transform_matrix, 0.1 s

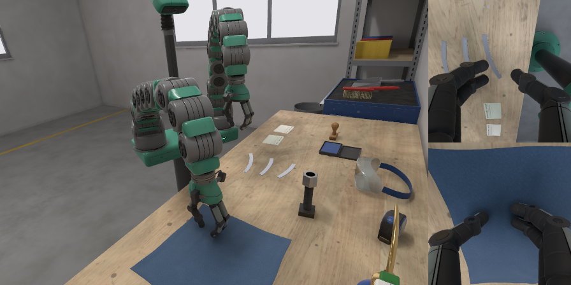R 805 -303 917, 1 0 -100, 92 40 1, 30, tips 0 -24 145, 12 23 146, -12 23 146. L 565 -25 1073, 1 0 -100, -92 -39 -1, 31, tips 0 24 145, 12 -23 147, -12 -23 147. Camera 1288 -545 1400, -79 45 -41, 52 85 -6
right matrix: -0.399 0.917 0.011 0.805 0.917 0.399 0.002 -0.303 -0.003 0.011 -1.000 0.917; gripper: 0.030; thumb: 0.000 -0.024 0.145; index: 0.012 0.023 0.146; middle: -0.012 0.023 0.146
left matrix: 0.394 -0.919 0.008 0.565 -0.919 -0.394 0.005 -0.025 -0.001 -0.009 -1.000 1.073; gripper: 0.031; thumb: 0.000 0.024 0.145; index: 0.012 -0.023 0.147; middle: -0.012 -0.023 0.147

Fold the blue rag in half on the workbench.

right matrix: -0.399 0.917 0.012 0.773 0.917 0.399 0.001 -0.290 -0.003 0.011 -1.000 0.916; gripper: 0.031; index: 0.012 0.024 0.146; middle: -0.012 0.024 0.146
left thumb: 0.000 0.025 0.145; index: 0.012 -0.024 0.147; middle: -0.012 -0.024 0.147
